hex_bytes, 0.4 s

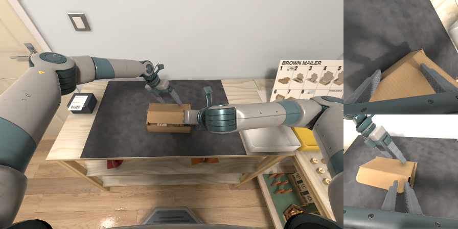R 75 518 401, -22 75 63, 97 20 12, 18. L -4 631 579, 47 88 -1, 80 -43 -42, 110. Base. Head -1 52. Camera 718, 0 79 62, 100 0 0

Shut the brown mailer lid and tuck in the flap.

6F2528A2A80275B824DC57FF7F77FE80080080024E800800800800800
